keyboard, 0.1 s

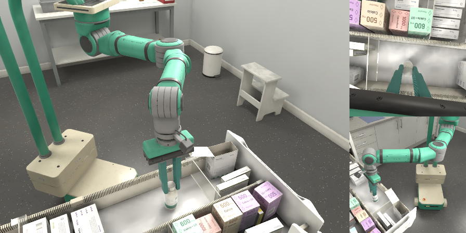R -3 612 496, 5 99 -11, -91 0 -41, 26. Camera 703, 1 59 81, 100 -1 0

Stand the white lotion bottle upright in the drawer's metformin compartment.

> z20
